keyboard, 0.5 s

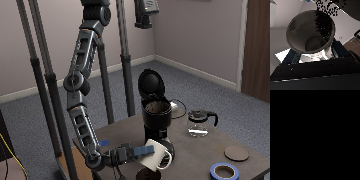R 8 651 857, 99 -12 2, 7 70 71, 80. Camera 819, -4 41 91, 100 9 0

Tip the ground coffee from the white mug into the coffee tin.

> a8 r5 s12 i8 e8 l9 x10
